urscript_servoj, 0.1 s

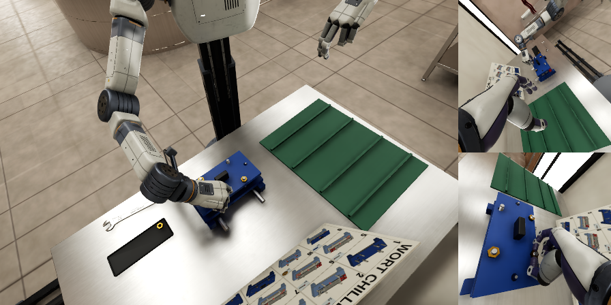R joints 43 29 -37 70 77 -79 -66, 590 -187 82, -1 -1 -100, 13 99 -1, 4, tips 17 33 105, 23 59 108, 6 44 71, -10 40 63, -22 40 57. L joints 106 83 -95 129 114 -64 -25, 388 242 347, 0 0 -100, -37 93 0, 70, tips 15 -5 125, 24 -89 125, 6 -89 125, -10 -40 66, -22 -40 59. Torso joints 839. Base. Camera 898 -171 745, -57 9 -82, 29 95 -10
servoj([0.7419, 0.5132, -0.6512, 1.2186, 1.3492, -1.3726, -1.1456]) # right
rq_move(245) # right
set_thumb([0.017, 0.033, 0.105]) # right
set_index([0.023, 0.059, 0.108]) # right
set_middle([0.006, 0.044, 0.071]) # right
set_ring([-0.010, 0.040, 0.063]) # right
set_little([-0.022, 0.040, 0.057]) # right
servoj([1.8584, 1.4493, -1.6531, 2.2438, 1.9832, -1.1098, -0.4328]) # left
rq_move(70) # left
set_thumb([0.015, -0.005, 0.125]) # left
set_index([0.024, -0.089, 0.125]) # left
set_middle([0.006, -0.089, 0.125]) # left
set_ring([-0.010, -0.040, 0.066]) # left
set_little([-0.022, -0.040, 0.059]) # left
set_torso([0.839])
set_base([0.000, 0.000, 0.0000])

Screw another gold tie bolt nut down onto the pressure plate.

servoj([0.5836, 0.5719, -0.5850, 1.4747, 1.0870, -1.1536, -0.5604]) # right
rq_move(255) # right
set_thumb([0.019, 0.044, 0.100]) # right
set_index([0.021, 0.047, 0.100]) # right
set_middle([0.006, 0.044, 0.068]) # right
set_ring([-0.010, 0.040, 0.060]) # right
set_little([-0.020, 0.040, 0.056]) # right
servoj([1.8576, 1.4465, -1.6540, 2.2415, 1.9817, -1.1097, -0.4326]) # left
rq_move(68) # left
set_index([0.024, -0.090, 0.125]) # left
set_middle([0.006, -0.090, 0.125]) # left
